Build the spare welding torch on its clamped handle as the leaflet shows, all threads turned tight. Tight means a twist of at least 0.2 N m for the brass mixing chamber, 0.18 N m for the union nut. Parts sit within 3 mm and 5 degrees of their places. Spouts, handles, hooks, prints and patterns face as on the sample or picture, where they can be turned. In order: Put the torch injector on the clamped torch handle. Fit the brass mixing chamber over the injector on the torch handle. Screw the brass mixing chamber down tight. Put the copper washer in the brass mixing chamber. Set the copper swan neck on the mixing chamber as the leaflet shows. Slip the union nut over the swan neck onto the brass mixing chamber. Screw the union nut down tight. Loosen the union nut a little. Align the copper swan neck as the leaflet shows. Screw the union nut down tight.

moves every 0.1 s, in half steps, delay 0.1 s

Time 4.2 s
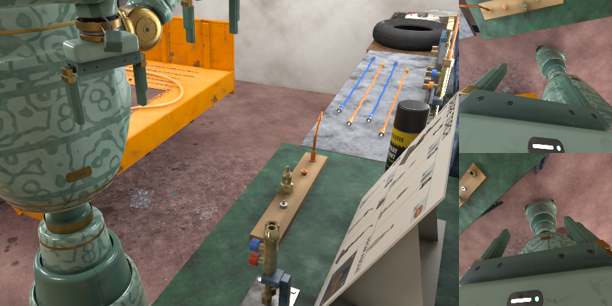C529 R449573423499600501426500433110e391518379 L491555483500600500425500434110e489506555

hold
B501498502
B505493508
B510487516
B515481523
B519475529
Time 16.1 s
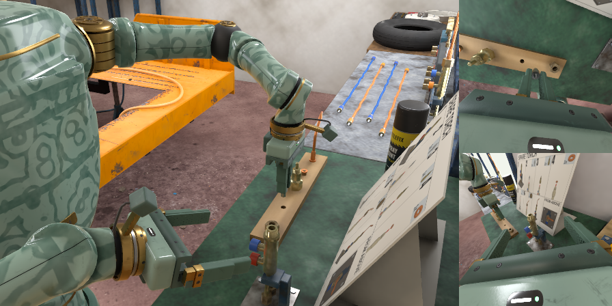C529 R500599369585526547548500412110e397582298 L527623436500600500455500411016e501561501

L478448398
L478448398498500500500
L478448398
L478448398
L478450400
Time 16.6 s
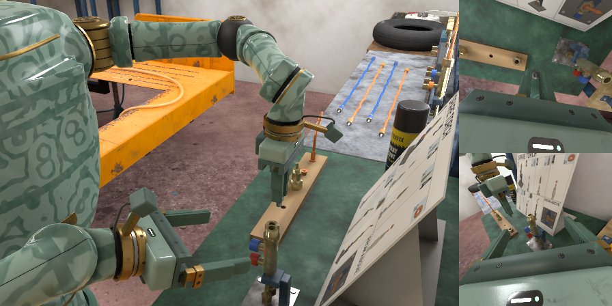C529 R500599369585526547548500412110e397582298 L522611411500600500455500411016e505554482

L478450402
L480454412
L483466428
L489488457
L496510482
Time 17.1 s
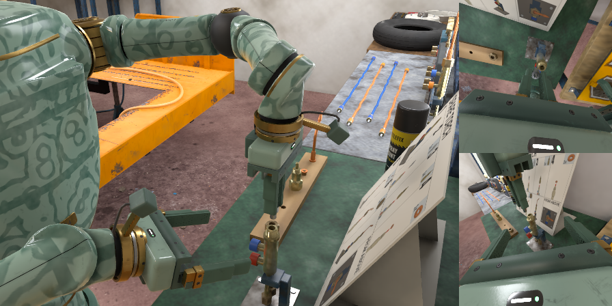C529 R500599369585526547548500412110e397582298 L516598385500600501455501411016e502546456

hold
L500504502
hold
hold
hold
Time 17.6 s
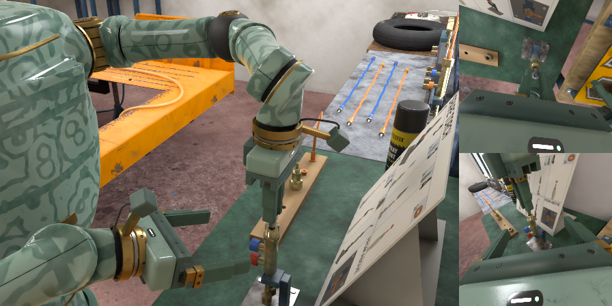C529 R500599369585526547548500412110e397582298 L516600384500600500455500411016e502548455

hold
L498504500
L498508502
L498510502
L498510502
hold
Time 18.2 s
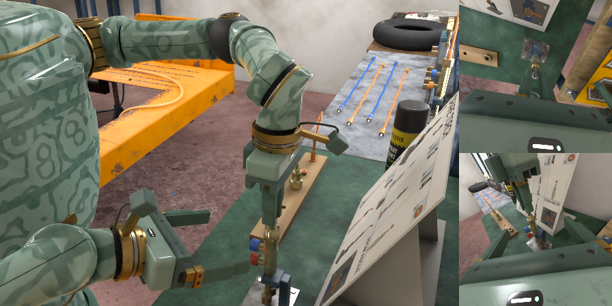C529 R500599369585526547548500412110e397582298 L516602384500600500455500411016e502548456

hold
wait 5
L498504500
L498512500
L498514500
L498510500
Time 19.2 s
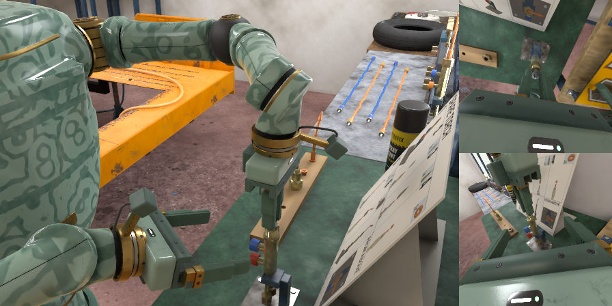C529 R500599369585526547548500412110e397582298 L516604384500600500455500411016e502550456

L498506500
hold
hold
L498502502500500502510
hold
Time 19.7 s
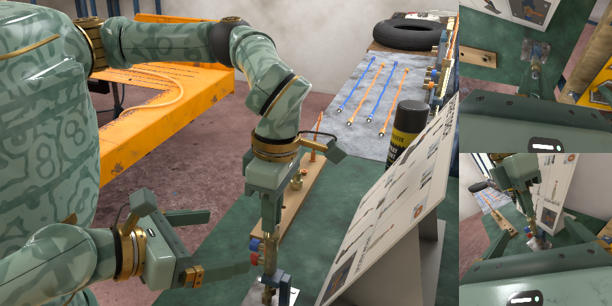C529 R500599369585526547548500412110e397582298 L516605384500600500455500411016e502550456

hold
hold
L500486500
L500466500
L501448504500500498521
L503438514
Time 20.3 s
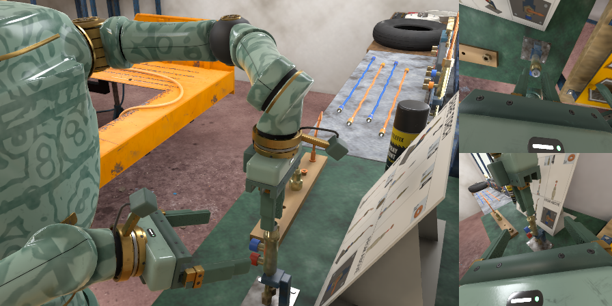C529 R500599369585526547548500412110e397582298 L516600385500600500455500411026e502547456

L511458543500496500500
L520498580500492502500
L527528605500488502500
L531538612500488500500
L529538613502488500500
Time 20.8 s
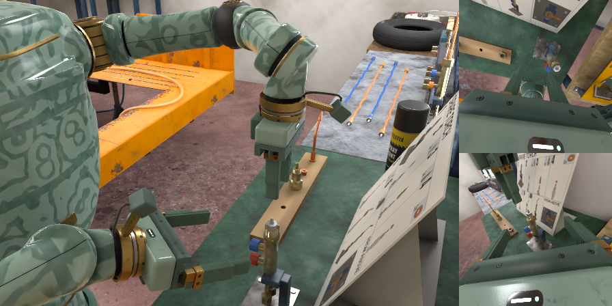C529 R500599369585526547548500412110e397582298 L521598403500600500461500408047e504547477

L526536609502488500500
L526538609500488500500
L528536611500490500500
L529536613502488500500
L528536611502488500500
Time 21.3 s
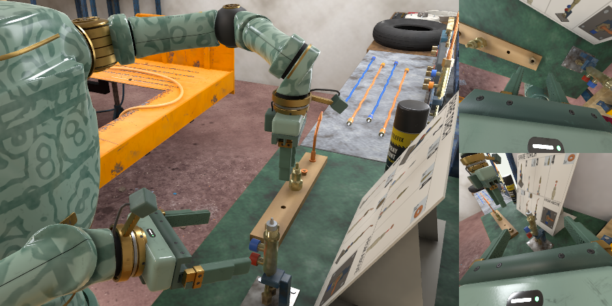C529 R500599369585526547548500412110e397582298 L529608434500600499471499404047e500553503

L528538609502488500500
L528536609502488500500
L527534603500490500500
L523530593500490500500
L516526568502492500500
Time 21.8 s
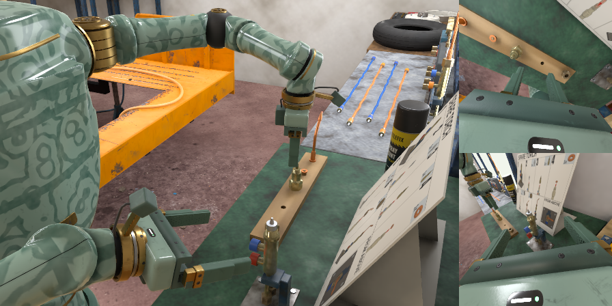C529 R500599369585526547548500412110e397582298 L537618463500600499482499402047e491558521

L507524537
L503520514
hold
hold
hold
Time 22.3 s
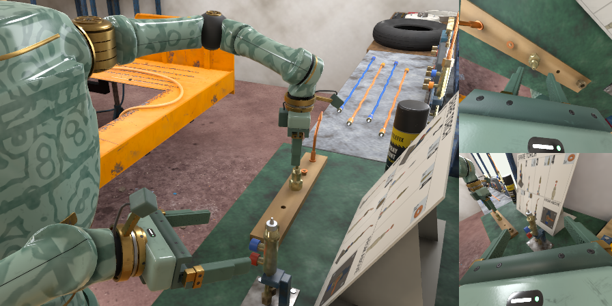C529 R500599369585526547548500412110e397582298 L539623470500600500484500401047e489559523

hold
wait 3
L502516502
L505534503500498500500
L505544503
L503546504
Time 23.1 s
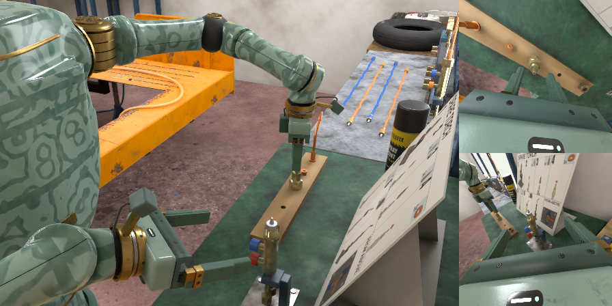C529 R500599369585526547548500412110e397582298 L540628470500600500485500401047e490561522

L500546502
L500544502
L500536502
L498526500
L498516500
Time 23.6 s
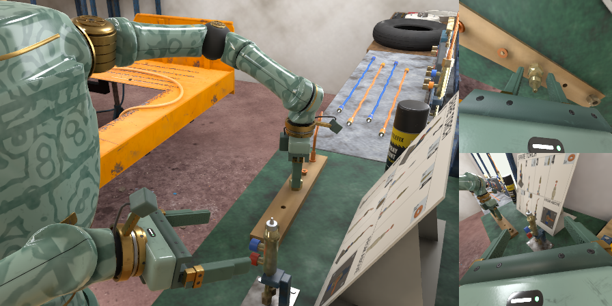C529 R500599369585526547548500412110e397582298 L540640470500600500485500401047e491565520

L500508500500500500495
hold
L498500500500500500495
hold
L498500500500500500495
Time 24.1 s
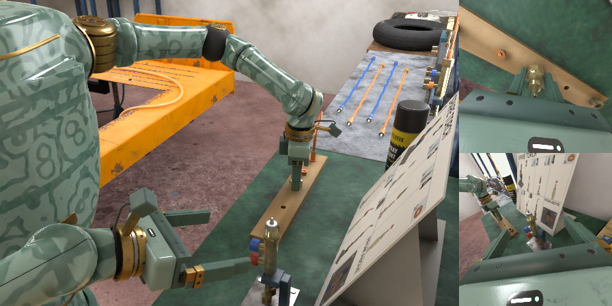C529 R500599369585526547548500412110e397582298 L540642470500600500485500401037e491566520

hold
L500498500500500500495
L500498500
L500498500500500498495
hold
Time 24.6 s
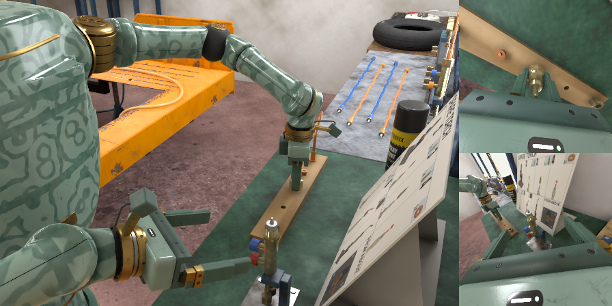C529 R500599369585526547548500412110e397582298 L540642470500600500485500401028e491566520

hold
hold
L496482493500500500495
L494466479500502500500
L486458450500506502500
L481454424500508502500
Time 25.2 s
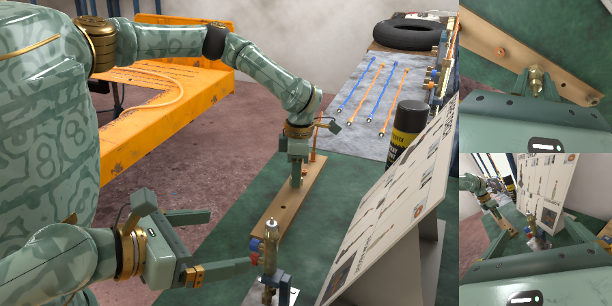C529 R500599369585526547548500412110e397582298 L539637467500600500484500401028e492565518

L475450407500510500500
L472446402500510500500
R498498500 L472446400498510500500e531474441
L472446400498510500500
L472446400500510500500
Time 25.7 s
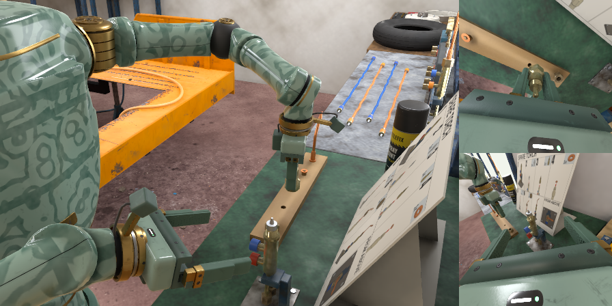C529 R500599369585526547548500412110e397582298 L533625444500600500476500403028e498560507

L472446400500512500500
L474444399498512500500
L472446400498510500500
L472446400498510500500
L472446400500510500500
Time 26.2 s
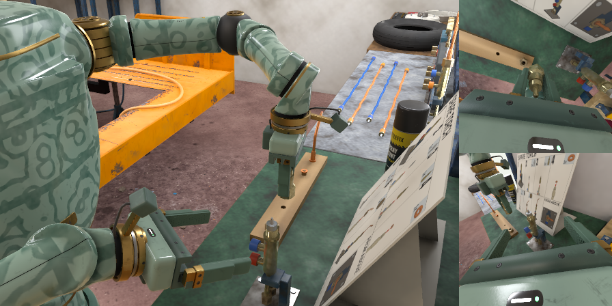C529 R500599369585526547548500412110e397582298 L525610417500600500466500406028e504553486

L472446400500510500500
L472446404498512500500
L475452415498510500500
L478462429498508500500
L487486458
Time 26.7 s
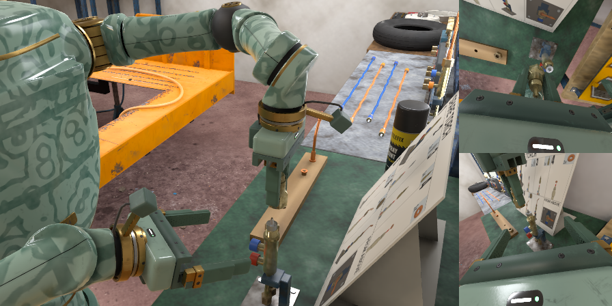C529 R500599369585526547548500412110e397582298 L518596390500600500457500410028e503544461

L494508483
L499512496
hold
L498500500
hold
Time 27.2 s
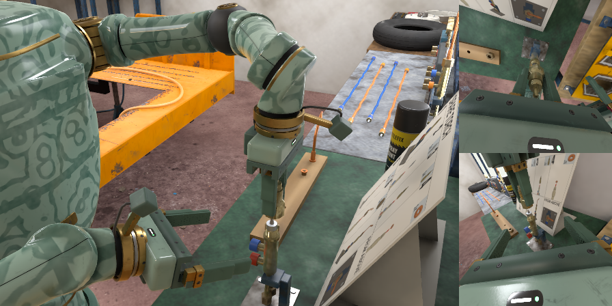C529 R500599369585526547548500412110e397582298 L516596384500600500455500411028e501544455

hold
hold
L500498502
L499498504
hold
hold
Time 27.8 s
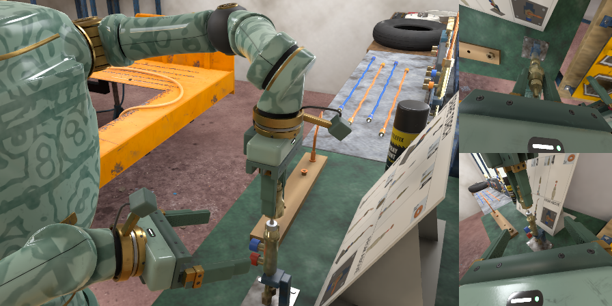C529 R500599369585526547548500412110e397582298 L516596384500600500455500411028e501544456

L500498500
hold
L498506500
L498516502
L498522502
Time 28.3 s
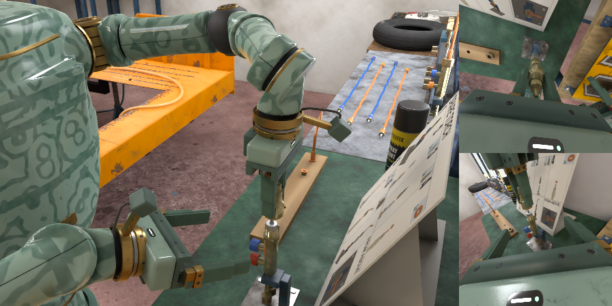C529 R500599369585526547548500412110e397582298 L516597384500600500455500411028e501545456

L500520500
L498516500
L498514500
L500514502
L500512502
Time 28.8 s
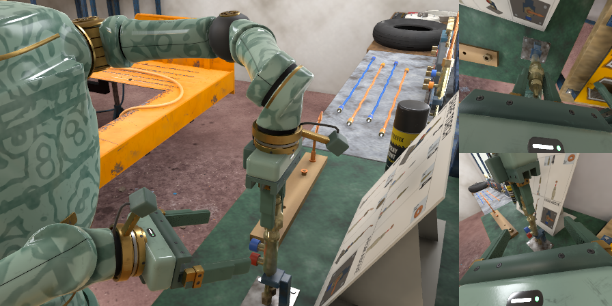C529 R500599369585526547548500412110e397582298 L516602385500600500455500411028e502548456

L498510500
hold
hold
hold
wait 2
L500504500
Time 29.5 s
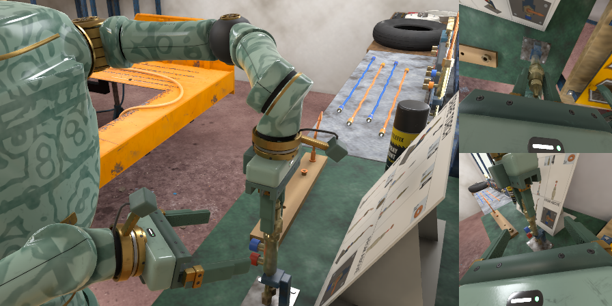C529 R500599369585526547548500412110e397582298 L516604385500600500455500411028e502549456

L500508500500506500500
L500506502500532498500
L500502502500564498500
L500504502500592498500
L500504502498608498500
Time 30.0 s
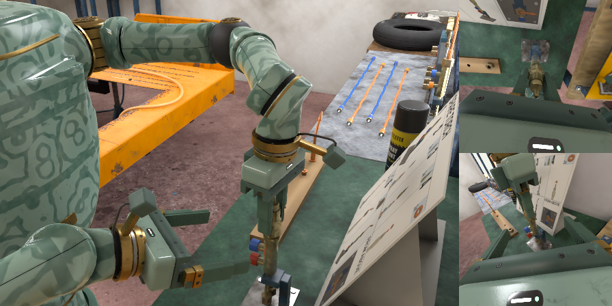C529 R499599369585526547548500412110e397582298 L516605385500600500434500424028e502551456

L500504502498616498500
L500504502498616500500
L500504500498616500500
L498504500498618500500
L498506500498616500500e495542497
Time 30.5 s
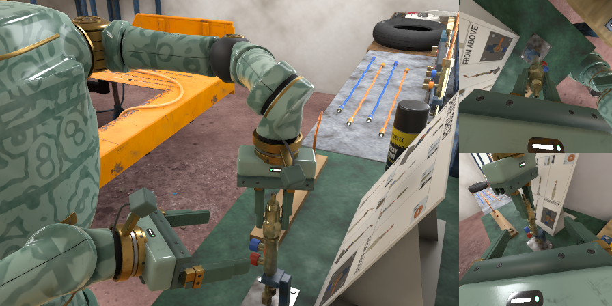C529 R499599369585526547548500412110e397582298 L517605385500600501402500522028e502559455

L496506501496616501500
L496506501496618503500
L494506501496618503500
L495506503496618503500
L493508504497618505500e490542492
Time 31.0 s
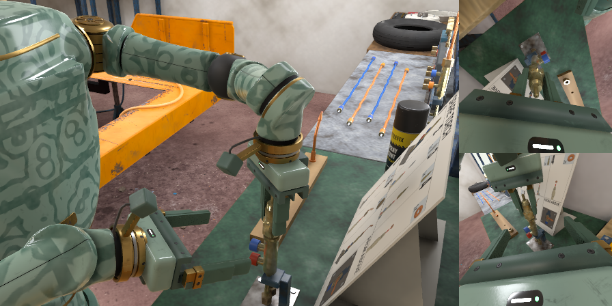C529 R500599369585526547548500412110e397582298 L517605384501600501487499599028e500569452

L493508504499616504500e491534494
L493508504499618504500e496516499
L493508505499618504500e500506502
L493508505499614504500e499508504
L493508507499600504500e501506504
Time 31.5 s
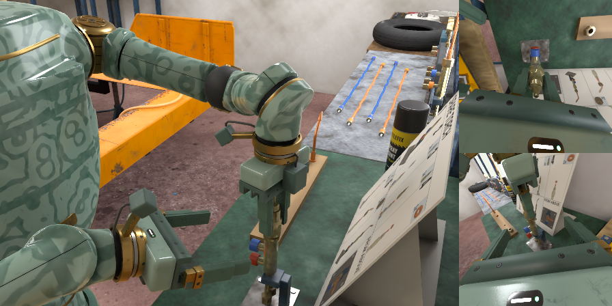C529 R500599369585526547548500412110e397582298 L517605383502600500583498556028e499572451

L493508507499580506500e500506502
L493508507501546506500
L493508507501516504500
hold
hold
